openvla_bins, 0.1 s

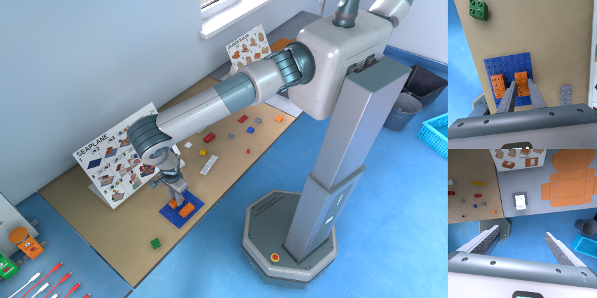R 508 -672 1449, 0 67 74, 81 -44 40, 128. L -209 225 1333, -1 68 74, -77 -47 43, 30. Base. Camera 1168, 0 -67 -74

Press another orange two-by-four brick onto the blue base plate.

128 128 128 128 128 128 255 127 128 128 128 128 128 41 128 128 128
